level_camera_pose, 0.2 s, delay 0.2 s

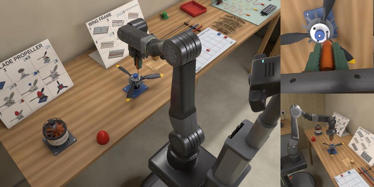R -10 865 977, 0 100 0, 58 0 -81, 20. Base. Camera 1068, 0 75 67, 100 0 0
R497716494500600500558500419020 B500500500

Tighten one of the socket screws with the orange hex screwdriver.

R497717494500600500599500490000
